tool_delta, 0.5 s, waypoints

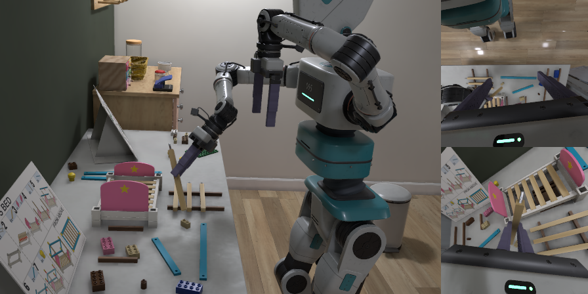R -109 610 1464, -59 77 -25, 29 49 83, 15. L 141 354 1304, 0 100 0, 20 0 -98, 128. Base. Camera 772, 2 33 94, 100 -6 0

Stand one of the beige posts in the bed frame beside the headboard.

R528415514488533441485 B500500500
